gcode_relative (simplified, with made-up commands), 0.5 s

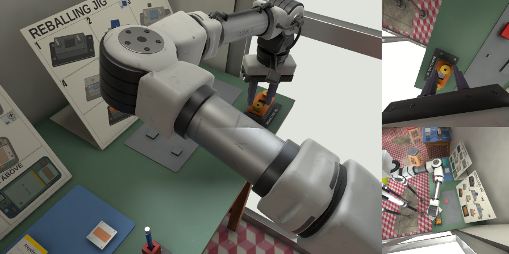R 498 -388 67, 0 -1 -100, 84 54 0, 36. Base. Camera 397 197 546, 31 -62 -72, -88 -48 3

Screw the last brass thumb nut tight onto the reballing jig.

G91 G1 X-20.5 Y1.4 Z69.0 A0.1 B0.1 C-0.1 S89.7
